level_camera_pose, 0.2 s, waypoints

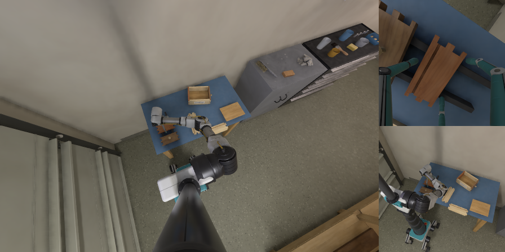R -259 1186 459, 0 100 0, -39 0 92, 136, tips 0 -74 200, 64 37 200, -64 37 200. Base. Camera 1223, 0 93 36, 100 0 0
R435797365500600500461500592136t500500500i500500500m500500500 B500500500

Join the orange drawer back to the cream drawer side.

R435797365500600500461500592126t500505500i496497500m504498500
